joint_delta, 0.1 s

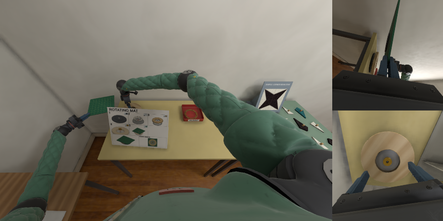R joints 77 6 -101 63 -97 72 143, 886 128 107, 0 0 -100, -99 -10 0, 109. L joints 19 34 -8 65 128 -59 -8, 875 466 89, 63 -78 -1, 0 0 100, 5. Torso joints 857. Base. Head -14 48. Camera 143 -12 813, 64 -17 -75, -25 -97 1

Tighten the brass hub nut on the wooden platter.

R524511507528511520432501 L489491486538497501504495 B500500500
